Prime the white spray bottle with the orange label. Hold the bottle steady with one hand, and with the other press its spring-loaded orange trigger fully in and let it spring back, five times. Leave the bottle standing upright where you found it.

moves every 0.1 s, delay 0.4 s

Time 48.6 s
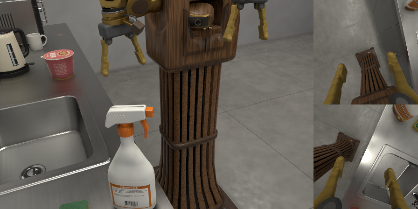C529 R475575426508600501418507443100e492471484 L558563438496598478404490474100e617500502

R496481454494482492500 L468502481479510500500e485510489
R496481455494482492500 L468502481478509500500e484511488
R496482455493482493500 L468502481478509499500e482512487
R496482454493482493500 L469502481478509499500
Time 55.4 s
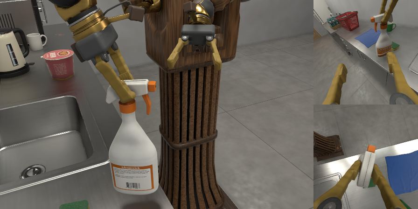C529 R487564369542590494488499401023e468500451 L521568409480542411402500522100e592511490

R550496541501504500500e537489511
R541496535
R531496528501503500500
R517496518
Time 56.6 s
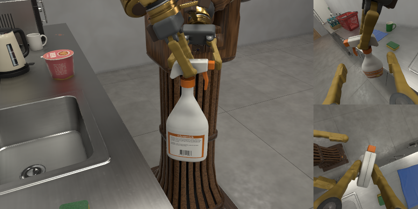C529 R518565394541591491478501402023e484478470 L521568409480542411402500522100e592511490

hold
Le505513495
L499499503e511523492
Le516533489
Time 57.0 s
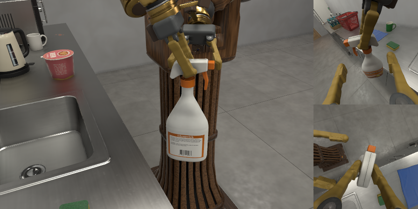C529 R518565394541591491478501402023e484478470 L521568409480542411402500522100e592511490

Le518540488
L499501499e515541489
L497504492e505535491
L494508483e495528493
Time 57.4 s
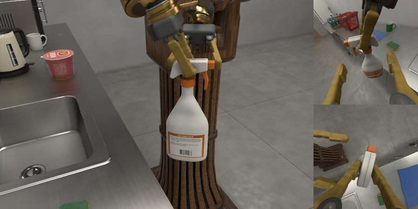C529 R518565394541591491478501402023e484478470 L521567409480542411402500522100e593512490

L490512474e483526493
L489515468e477526494
L490515468e476527495
L492513472
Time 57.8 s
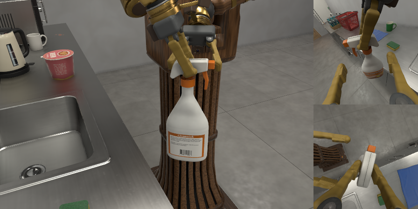C529 R518565394541591491478501402023e484478470 L521568407480542412402500522100e597522487

L494510479
L495508486
hold
L498502499500500500500
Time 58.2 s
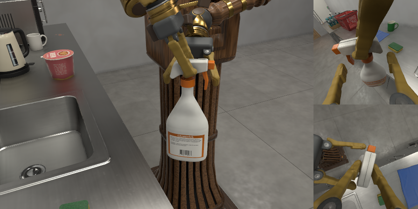C529 R518565394541591491478501402023e484478470 L517573396480542412402500521100e591529485

L500500502
L500500503500500500460
L500499504500500500460
L500499504500500500460
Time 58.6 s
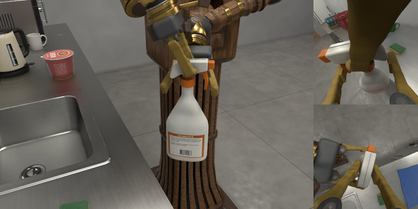C529 R518565394541591491478501402023e484478470 L516576391480542411402500522100e586533484

L498499505500501500460
L497499505500501499462
hold
hold
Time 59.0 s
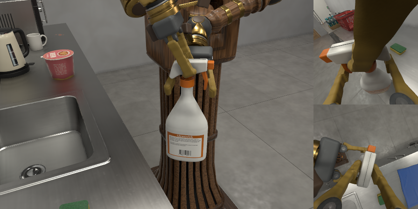C529 R518565394541591491478501402023e484478470 L517576390481542411402500521077e586533484

hold
hold
hold
L497498505500500498540
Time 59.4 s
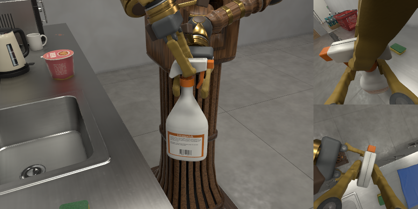C529 R518564394542590491478501402023e483478470 L517576390480542411402499521046e586533484

L497498505500500498540
L497498505500501498540
L496499505500501499530
L498499504
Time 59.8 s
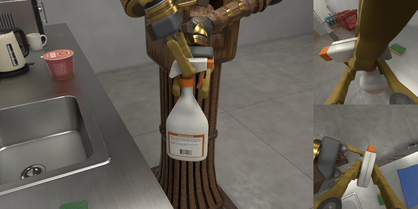C529 R518564394542590491478501402023e483478470 L517576390480542411402499521046e586533484

hold
L500499504500500499460
R499496503 L500499504500500499460
L499499504500500500460
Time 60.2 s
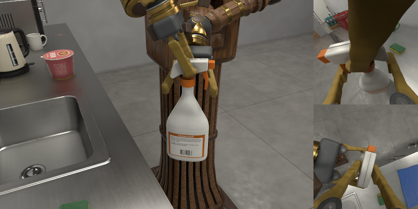C529 R518564394542591491478500402023e484478470 L516576390480542412402500522095e586533484

L497499505500501500460
L497499505500501500473
hold
L497499505500500499540
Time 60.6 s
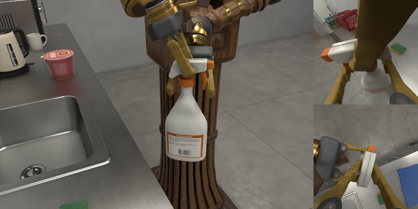C529 R517564394541591491478500402023e484478470 L517576390481542411402500521057e586533484

L497499505500500498540
L497498505500501498540
L497499505500501499530
hold
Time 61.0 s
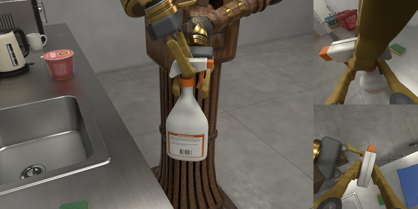C529 R518564394542590491478501402023e483478470 L517576390480542411402499521049e586533484

hold
hold
L501499503500500499460
L500499503500500499460
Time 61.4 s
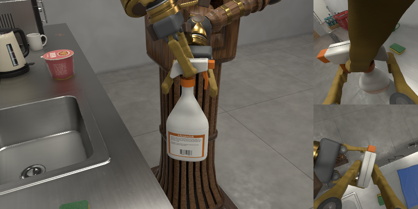C529 R518564394542591491478501402023e484478470 L516576390480542412402500522094e586532484

L500499503500500500460
L498499504500500500460
L497499505500501500467
hold
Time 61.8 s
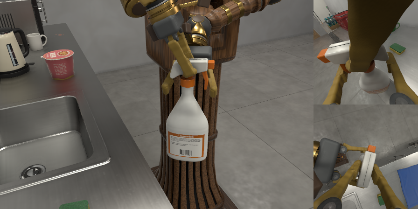C529 R518564394541591491478501402023e484478470 L516576390480542412402500522088e585533484

hold
hold
L498498505500500498540
L498498505500500498540
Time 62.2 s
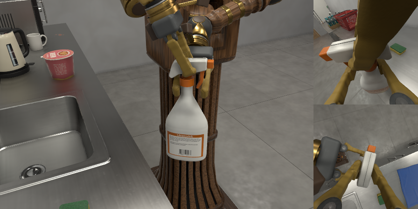C529 R518564394542590491478500402023e483478470 L517576390480542412402499521046e586533484

L497498505500501498540
L496499505500501499529
hold
hold
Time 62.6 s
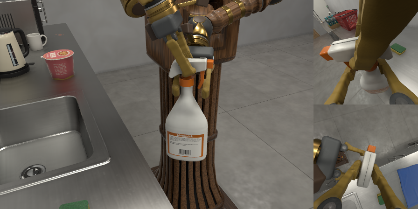C529 R517564394541591491478501402023e484478470 L517576390481542412402499521066e586533484

L500500503500500499460
L501500503500500500460
L500499504500500500460
L499499504500500500460
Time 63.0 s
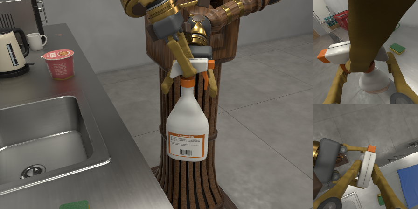C529 R518564394541591491478501402023e484478470 L516576390480542412402500522095e585532484

L497499505500501500461
hold
L497499505500500499540
L497499505500500499540
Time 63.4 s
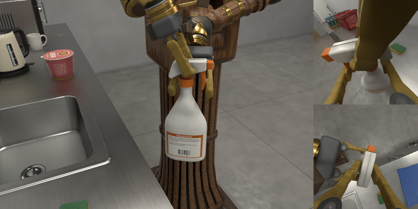C529 R517564394541591491478500402023e484478470 L517576390481542412402500521059e586532484

L497498505500501498540
L497499505500501499528
hold
hold
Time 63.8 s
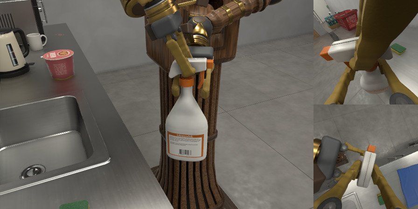C529 R517564394541591492478501402023e484478470 L517576390481542411402499521066e586533484

hold
L501499503500500500460
L500499503500500500460
L500499504500500500460
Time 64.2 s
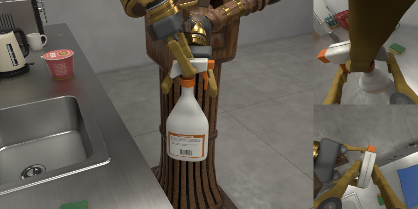C529 R518564394542591491478501402023e484478470 L516576390480542412402500522094e585532484

L498499505500500499460
L497499505500500499469
hold
hold
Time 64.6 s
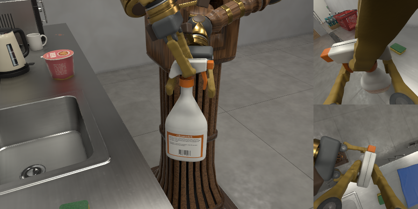C529 R517564394541591491478500402023e484478470 L517576390480542412402500521070e586532484

hold
hold
L498499505500501498540
L497499505500501498540
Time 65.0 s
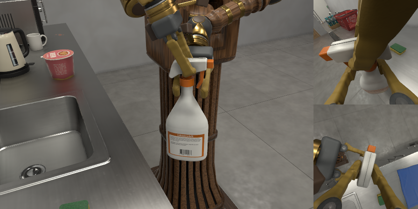C529 R517564394542590491479501402023e483478470 L517576390480542412402499521046e586533484

L497499505500501498540
L497499505500500499529
hold
hold
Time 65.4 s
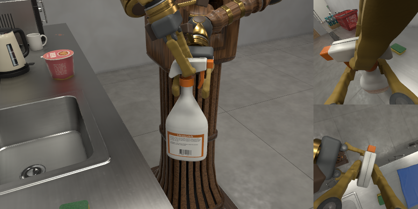C529 R517564394541591491478501402023e484478470 L517576390480542412402499521066e586532484

L501497506500500500505
L503493515
L506488526
L509482539e525490501
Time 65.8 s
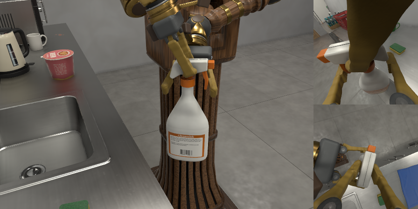C529 R518564394541591492478501402023e484478470 L516576390480542412402500521095e585532484

R496496501 L511477548
R489496495499499500500 L512475553
R478497487499498500500 L512475551
R466497477499498500500 L509479544
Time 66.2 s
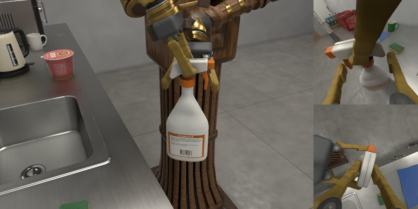C529 R518564394541591491479501402023e484478470 L517573397480542412402500522100e590529485

R457497470499497500500 L506485533
R452497466499497500500 L503491520
R449498465499496500500e485550455
R447498464499497500500 L500498504
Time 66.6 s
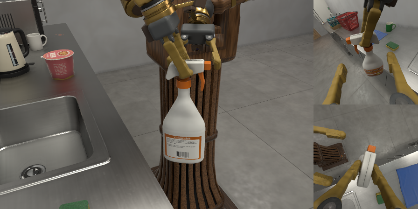C529 R513564390542591492480501402023e481480467 L521565413480542411402500522100e599521487

R450503466498496500500
R456513471498497500500
R465522479498497500500
R478526490
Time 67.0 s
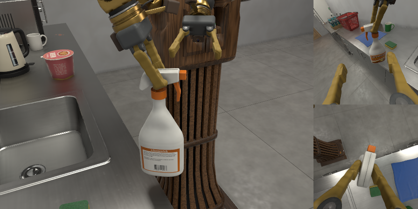C529 R499564378542591495484502401023e475487460 L522563417480542412402500522100e601518488

R489524498
R496518504
R499512506
R500507508
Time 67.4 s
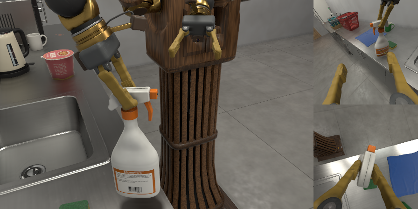C529 R486570367542591496488501401023e468502449 L522563417480542412402500522100e601518488

hold
hold
hold
hold
